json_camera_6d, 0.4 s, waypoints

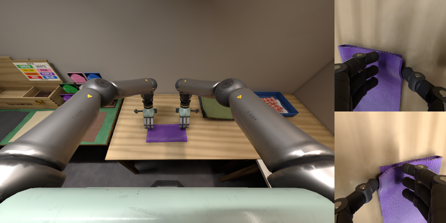R 115 90 805, 1 85 53, 0 53 -85, 36, tips 0 -28 145, 23 26 147, 0 26 146, -23 26 147. L -123 94 800, -1 85 53, 0 -53 85, 36, tips 0 28 145, 23 -26 147, 0 -26 146, -23 -26 147. Base. Head 0 52. Camera 1489, 0 -61 -79
{"right": {"position": [0.115, 0.090, 0.805], "rotation": [1.000, -0.005, -0.006, -0.003, 0.534, -0.846], "gripper": 0.036, "thumb": [0.000, -0.028, 0.145], "index": [0.023, 0.026, 0.147], "middle": [0.000, 0.026, 0.146], "ring": [-0.023, 0.026, 0.147]}, "left": {"position": [-0.123, 0.094, 0.800], "rotation": [-1.000, -0.005, -0.003, 0.000, -0.533, 0.846], "gripper": 0.036, "thumb": [0.000, 0.028, 0.145], "index": [0.023, -0.026, 0.147], "middle": [0.000, -0.026, 0.146], "ring": [-0.023, -0.026, 0.147]}, "base": [0.000, 0.000, 0.000], "head": [0.001, 0.908]}

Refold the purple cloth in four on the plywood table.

{"right": {"position": [0.116, 0.075, 0.795], "rotation": [1.000, -0.005, -0.007, -0.003, 0.625, -0.781], "gripper": 0.036, "thumb": [0.000, -0.028, 0.145], "index": [0.023, 0.026, 0.147], "middle": [0.000, 0.027, 0.147], "ring": [-0.023, 0.027, 0.147]}, "left": {"position": [-0.123, 0.078, 0.790], "rotation": [-1.000, -0.011, 0.002, 0.008, -0.617, 0.787], "gripper": 0.036, "thumb": [0.000, 0.028, 0.145], "index": [0.023, -0.026, 0.147], "middle": [0.000, -0.027, 0.146], "ring": [-0.023, -0.026, 0.147]}, "base": [0.000, 0.000, 0.000], "head": [0.001, 0.908]}
